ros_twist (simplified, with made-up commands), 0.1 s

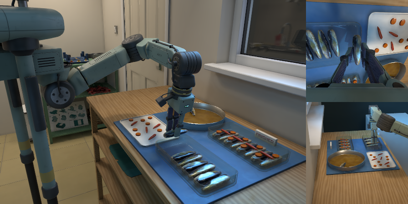R 472 -394 89, 6 19 -98, 27 94 20, 23. Base. Camera -75 -880 451, 63 70 -34, 74 -67 0

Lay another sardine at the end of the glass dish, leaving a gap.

twist: {linear: {x: -0.026, y: -0.021, z: -0.048}, angular: {x: 0.02, y: 0.00, z: 0.01}}
gripper: {position: 0.022}
cmd_vel: {linear: {x: 0.000, y: 0.000}, angular: {z: 0.00}}
